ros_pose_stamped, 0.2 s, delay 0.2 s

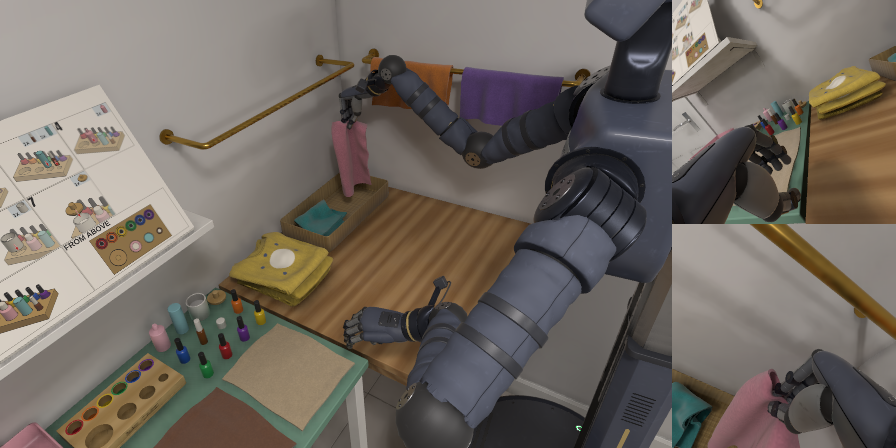R 721 -324 301, 22 3 -98, 95 -22 21, 0, tips 21 36 125, 25 50 126, 3 44 124, -12 47 122, -28 49 109. L 426 207 63, 45 -7 -89, -88 -23 -42, 32, tips 15 -24 124, 21 -70 126, 4 -70 125, -13 -71 122, -28 -73 109. Base. Camera 95 819 858, 43 -70 -58, -88 -47 -8
right_pose: {position: {x: 0.7213, y: -0.3236, z: 0.3011}, orientation: {x: 0.774, y: 0.623, z: 0.093, w: 0.058}}
right_gripper: {position: 0.0000}
right_thumb: {thumb_x: 0.0206, thumb_y: 0.0359, thumb_z: 0.1247}
right_index: {index_x: 0.0247, index_y: 0.0497, index_z: 0.1256}
right_middle: {middle_x: 0.0033, middle_y: 0.0444, middle_z: 0.1241}
right_ring: {ring_x: -0.0123, ring_y: 0.0474, ring_z: 0.1220}
right_little: {little_x: -0.0278, little_y: 0.0486, little_z: 0.1093}
left_pose: {position: {x: 0.4258, y: 0.2067, z: 0.0628}, orientation: {x: -0.758, y: 0.609, z: -0.202, w: 0.117}}
left_gripper: {position: 0.0317}
left_thumb: {thumb_x: 0.0151, thumb_y: -0.0236, thumb_z: 0.1242}
left_index: {index_x: 0.0213, index_y: -0.0704, index_z: 0.1257}
left_middle: {middle_x: 0.0040, middle_y: -0.0702, middle_z: 0.1254}
left_ring: {ring_x: -0.0127, ring_y: -0.0708, ring_z: 0.1216}
left_little: {little_x: -0.0275, little_y: -0.0730, little_z: 0.1092}
base: {forward: 0.0000, left: 0.0000, turn_left: 0.000}

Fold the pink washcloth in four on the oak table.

right_pose: {position: {x: 0.7222, y: -0.3265, z: 0.2804}, orientation: {x: 0.774, y: 0.623, z: 0.093, w: 0.059}}
right_thumb: {thumb_x: 0.0172, thumb_y: 0.0578, thumb_z: 0.1158}
right_index: {index_x: 0.0193, index_y: 0.0355, index_z: 0.1194}
right_middle: {middle_x: 0.0043, middle_y: 0.0408, middle_z: 0.1220}
right_ring: {ring_x: -0.0123, ring_y: 0.0481, ring_z: 0.1219}
right_little: {little_x: -0.0276, little_y: 0.0493, little_z: 0.1093}
left_pose: {position: {x: 0.4257, y: 0.2067, z: 0.0629}, orientation: {x: -0.758, y: 0.609, z: -0.202, w: 0.117}}
left_thumb: {thumb_x: 0.0152, thumb_y: -0.0228, thumb_z: 0.1249}
left_index: {index_x: 0.0213, index_y: -0.0707, index_z: 0.1258}
left_middle: {middle_x: 0.0041, middle_y: -0.0706, middle_z: 0.1258}
left_ring: {ring_x: -0.0126, ring_y: -0.0704, ring_z: 0.1214}
left_little: {little_x: -0.0279, little_y: -0.0729, little_z: 0.1087}
